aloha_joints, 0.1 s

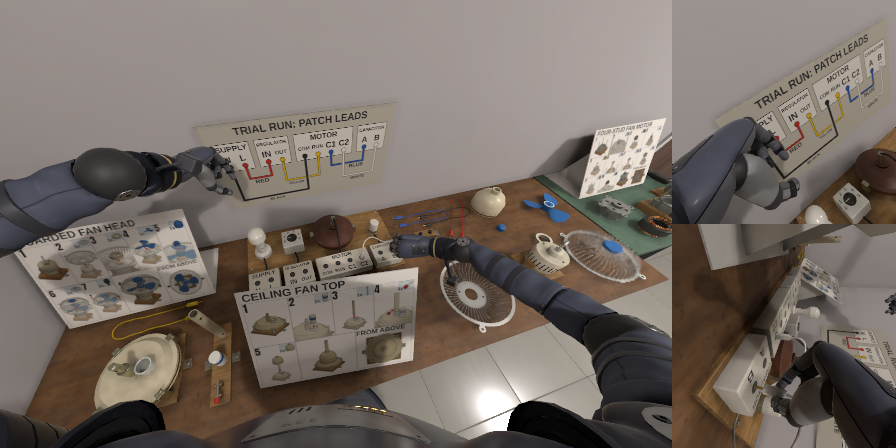R joints 34 48 -60 77 132 -33 -150, 577 -206 89, 74 26 -62, -27 96 7, 1, tips 15 35 124, 17 57 125, 7 45 63, -11 43 56, -22 42 51. L joints 78 76 -75 126 51 -51 66, 539 251 395, 30 -26 -92, -95 0 -31, 14, tips 15 -26 124, 15 -68 126, 6 -43 74, -10 -40 66, -21 -39 60. Torso joints 827. Base. Head 0 50. Camera 127 0 735, 64 0 -76, 0 -100 0
[1.363, 1.319, -1.304, 2.202, 0.882, -0.890, 1.152, 0.15, 0.015, -0.026, 0.124, 0.015, -0.068, 0.126, 0.006, -0.043, 0.074, -0.010, -0.040, 0.066, -0.021, -0.039, 0.060, 0.591, 0.843, -1.045, 1.347, 2.308, -0.582, -2.617, 0.01, 0.015, 0.035, 0.124, 0.017, 0.057, 0.125, 0.007, 0.045, 0.063, -0.011, 0.043, 0.056, -0.022, 0.042, 0.051, 0.827, 0.000, 0.000, 0.000, 0.001, 0.871]

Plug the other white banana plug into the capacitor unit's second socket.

[1.364, 1.319, -1.304, 2.202, 0.883, -0.890, 1.152, 0.15, 0.015, -0.026, 0.124, 0.015, -0.068, 0.126, 0.006, -0.043, 0.074, -0.010, -0.040, 0.066, -0.021, -0.039, 0.060, 0.599, 0.852, -1.049, 1.362, 2.301, -0.580, -2.598, 0.00, 0.019, 0.051, 0.119, 0.019, 0.041, 0.119, 0.007, 0.045, 0.063, -0.011, 0.043, 0.055, -0.022, 0.042, 0.051, 0.827, 0.000, 0.000, 0.000, 0.001, 0.870]
